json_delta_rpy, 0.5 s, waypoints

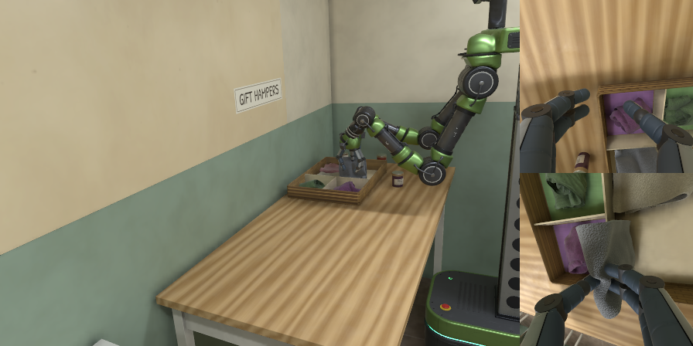R 607 31 933, 0 34 -94, -2 -94 -34, 4, tips 0 -15 145, 12 6 147, -12 7 148. L 546 297 967, 0 1 -100, 98 -21 0, 43, tips 0 31 145, 12 -29 147, -12 -29 147. Base. Camera 50 1968 1500, 47 -83 -29, -88 -47 -8

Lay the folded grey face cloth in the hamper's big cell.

{"right": {"position": {"x": 0.5, "y": -1.6, "z": -23.9}, "rotation": {"roll": 8.1, "pitch": -0.1, "yaw": 0.0}, "grip": 0.00, "thumb": {"thumb_x": 0.0, "thumb_y": 17.6, "thumb_z": -7.4}, "index": {"index_x": 0.0, "index_y": -14.6, "index_z": -6.8}, "middle": {"middle_x": 0.0, "middle_y": -14.7, "middle_z": -7.1}}, "left": {"position": {"x": 0.2, "y": -0.1, "z": 0.0}, "thumb": {"thumb_x": 0.0, "thumb_y": 0.1, "thumb_z": -0.1}, "index": {"index_x": 0.0, "index_y": 0.1, "index_z": 0.1}, "middle": {"middle_x": 0.0, "middle_y": 0.4, "middle_z": 0.0}}, "base": {"forward": -0.2, "left": 0.2, "turn_left": 0.0}}
